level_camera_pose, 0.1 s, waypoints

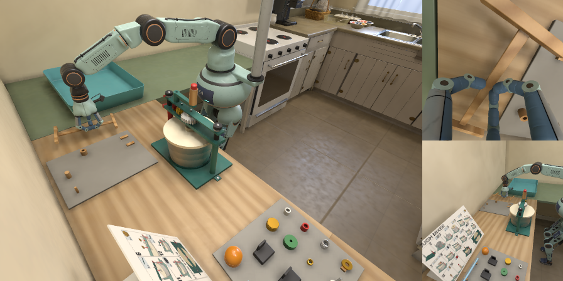R -496 622 775, 1 100 -1, 50 -1 -86, 9, tips 0 -22 133, 6 6 132, -6 6 132. Base. Camera 661, 5 64 76, 100 -7 0
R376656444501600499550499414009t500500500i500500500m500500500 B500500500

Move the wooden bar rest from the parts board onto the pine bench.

R371664448500600500567499426000t500510495i491492492m509492492
